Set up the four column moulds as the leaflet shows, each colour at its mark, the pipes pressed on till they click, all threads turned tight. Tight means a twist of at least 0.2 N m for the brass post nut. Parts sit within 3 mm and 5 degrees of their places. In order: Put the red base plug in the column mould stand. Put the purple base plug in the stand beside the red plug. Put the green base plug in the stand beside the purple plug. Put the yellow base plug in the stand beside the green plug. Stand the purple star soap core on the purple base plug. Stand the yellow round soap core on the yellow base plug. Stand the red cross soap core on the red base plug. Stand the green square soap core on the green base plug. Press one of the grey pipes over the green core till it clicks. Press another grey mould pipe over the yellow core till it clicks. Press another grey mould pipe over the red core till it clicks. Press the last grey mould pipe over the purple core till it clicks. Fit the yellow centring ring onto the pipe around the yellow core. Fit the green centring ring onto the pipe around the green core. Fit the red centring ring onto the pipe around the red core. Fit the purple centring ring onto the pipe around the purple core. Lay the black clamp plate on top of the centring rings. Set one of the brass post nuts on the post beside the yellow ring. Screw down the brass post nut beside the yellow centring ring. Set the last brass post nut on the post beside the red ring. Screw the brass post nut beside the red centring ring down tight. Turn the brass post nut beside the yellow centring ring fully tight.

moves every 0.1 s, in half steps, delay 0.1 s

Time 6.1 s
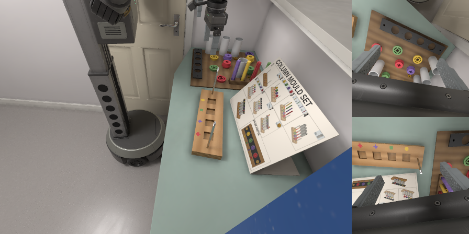C546 R536576425500600500491500600110e494488383 L530570509500600500491500600110e486471552

hold
R494508497501500501500
R484518493504498504500
R466540487510494512500
R444564480516492518500
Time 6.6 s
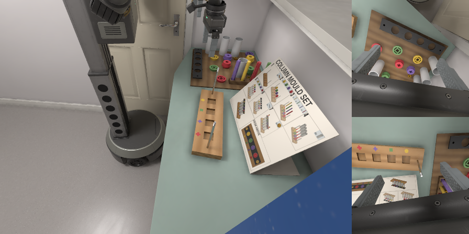C546 R532582423494600505489495599110e493491379 L530570510500600500491500600110e486471552

R427584475523492519500
R414594471527492520500
R406596474529494519500
R403596477530496515500
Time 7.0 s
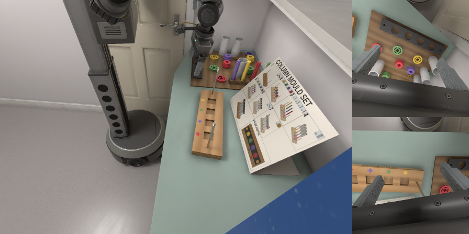C546 R514601418480595523486474596110e488507363 L530570509500600500491500600110e486471552

R402594482529500511500e431616416
R402596484527506506500e417620425
R405596487523510502500e405620435
R408598493521514498500e391620447
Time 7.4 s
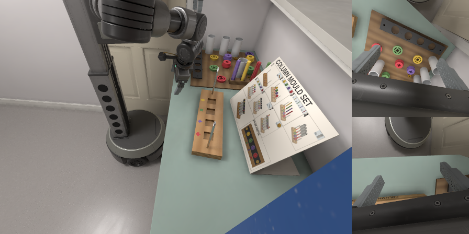C546 R497619415478589539490458590110e471531348 L530570509500600500491500600110e486471552

R415596497515516495500
R424592499511518494500
R432594502504522493500
R432604505498524493500
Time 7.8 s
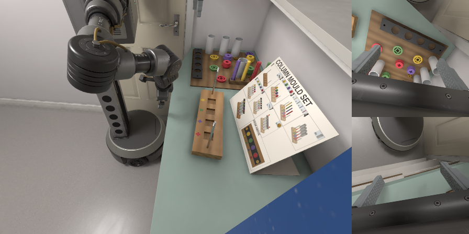C546 R481639415488586549500450587110e448554342 L530570509500600500491500600110e486471552

R434612506493526493500e397592513
R434620506487526493500e396600526
R438620507482522496500e405604537
R437622509476520499500e416604548
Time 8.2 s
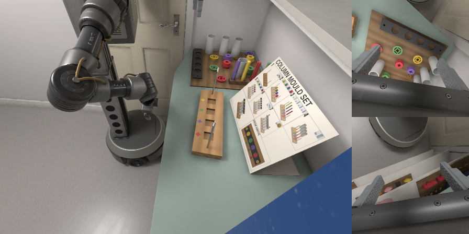C546 R467663416499590544513457589110e428574347 L530570509500600500491500600110e486471552

R438624513472516504500e428608559
R437624515469510507500e440608570
R437624517465504511500e454610581
R435622519461498515500e470608587
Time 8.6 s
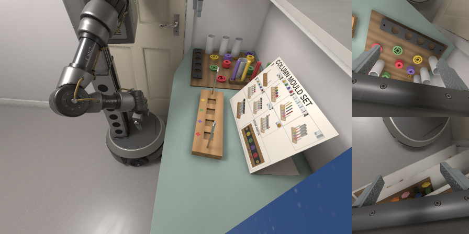C546 R454689419498597524522477595110e415597361 L530570509500600500491500600110e486471552

R434618520458492521500e493608595
R435612519455486527500e513606603
R441600516454478531500e530604611
R451586511454472534500e543598620
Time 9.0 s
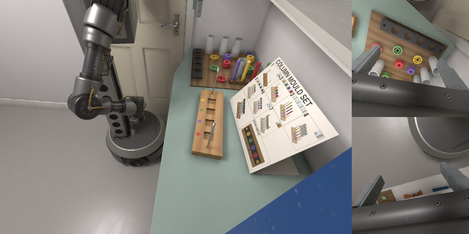C546 R441712423480598493513510599110e416618381 L530570509500600500491500600110e486471552

R462570503457470537500e541588632
R470554494460470539500e529572635
R473538488462470544500e528558631
R473522482465472546500e543542612
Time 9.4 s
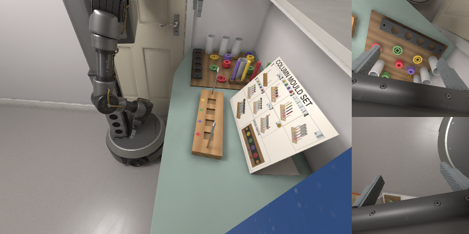C546 R434725423457580457482539590110e423633407 L530570509500600500491500600110e486471552

R475508479467476549500
R477496475470480552500
R477488475476484552500
R475482477482490549500
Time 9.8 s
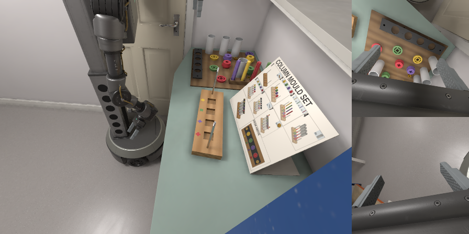C546 R429724419443555439457544579110e436638424 L530570509500600500491500600110e486471552

R478482482487496540500
R483484489491498527500
R489490495495500514500
R494496497497500506500
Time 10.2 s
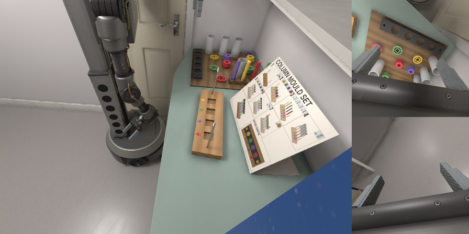C546 R426721417435537434446538575110e444639429 L530570509500600500491500600110e486471552

hold
hold
hold
B500500498
B500500494
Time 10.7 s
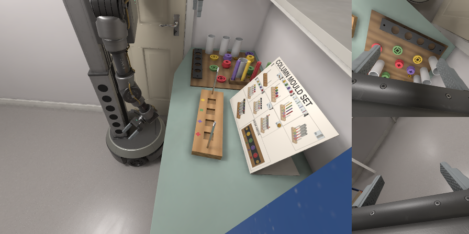C546 R426721416434537434446539575110e444639429 L530570509500600500491500600110e486471552

B500500487
B500500479
B500500472
B500500466
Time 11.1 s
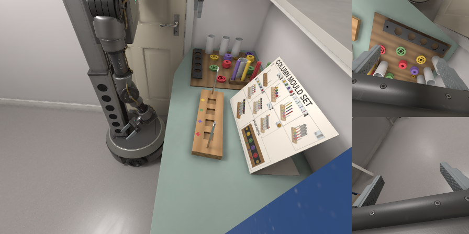C546 R421721416431537438450539578110e440639428 L531570503500600500497500600110e489471548

B500500461
L499500499 B500500455
B500500450
R499500499 B500500444
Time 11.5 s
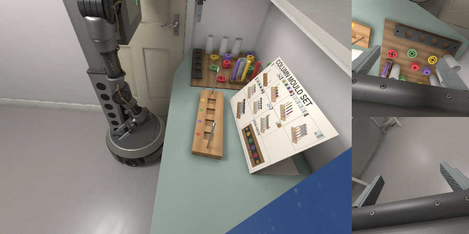C546 R410721416423537447461539584110e430639425 L530570488500600500510500599110e495471538

B500500439
B500500434
R499500501 B500500430
L499498499 B500500426
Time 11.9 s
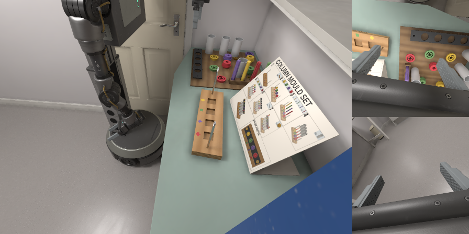C546 R391721420413537466481539590110e416639424 L525570463500600500532500595110e501471522

B500500423
B500500421
L500500500 B500500419
B500500417
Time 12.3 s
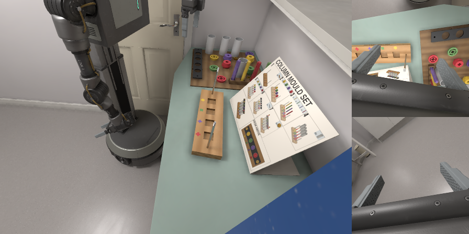C546 R375721426408537484500539592110e398639426 L515570441500600500551500586110e504471502

B500500414
B500500414
B500500414
B500500414
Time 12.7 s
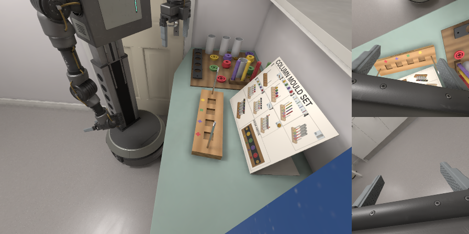C546 R358721439407537508523539589110e380639434 L496570418500600500571500570110e501471479

B500500416
B500500416
B500500418
B500500420
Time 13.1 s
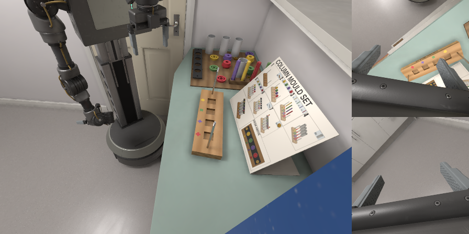C546 R345721456412537531545539581110e365639445 L474570400500600500586500550110e494471459

B500500424
B500500427
B500500431
B500500435
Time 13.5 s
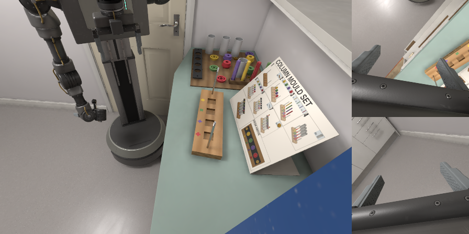C546 R337721472421537550561539569110e354639457 L450570390500600500595500530110e483471443

B500500440
B500500444
B500500450
B500500456
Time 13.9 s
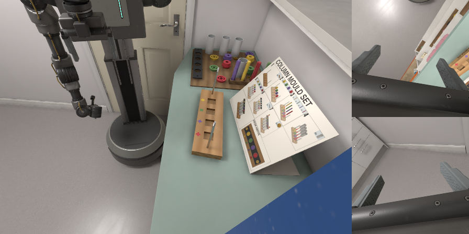C546 R334721486431537562572539558110e348639469 L432570386500600500599500514110e472471432

B500500462
R501498499 L503500500 B500500468
B500500475
B500500481
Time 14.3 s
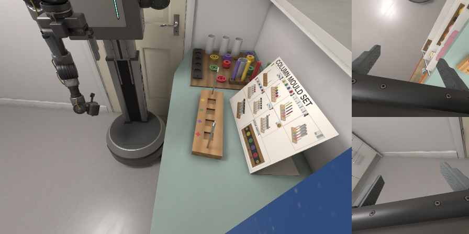C546 R333721494437537569577539550110e345639476 L420570385500600500600500504110e466471427

R500500500 B500500488
L503500500
B505500499
B514500500
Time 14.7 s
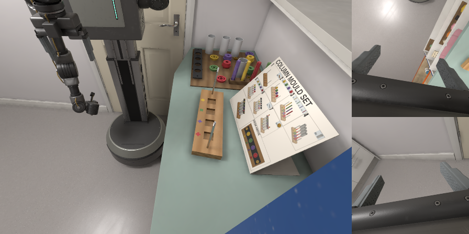C546 R333721496439537570579539548110e345639476 L418570385500600500600500502110e464471425

R500500497 B526500500
L500504492 B537500501
B548500501
B556500501
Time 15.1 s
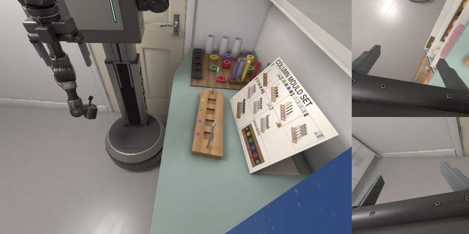C546 R333721481439537570578539548110e345639461 L418570370500600500600500502110e465471411

B561500501
B565500501
B566500500
B565500500
